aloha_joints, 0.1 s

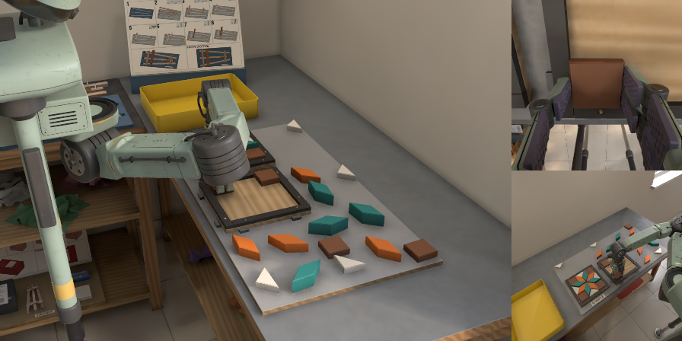R joints 58 103 -83 137 -76 85 79, 543 68 56, 0 0 -100, 1 -100 0, 53. Torso joints 618. Base. Camera 128 -1296 886, 31 81 -49, 93 -36 -1
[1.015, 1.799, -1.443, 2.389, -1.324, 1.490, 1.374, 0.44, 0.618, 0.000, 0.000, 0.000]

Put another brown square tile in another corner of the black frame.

[1.010, 1.796, -1.453, 2.393, -1.333, 1.484, 1.380, 0.38, 0.618, 0.000, 0.000, 0.000]
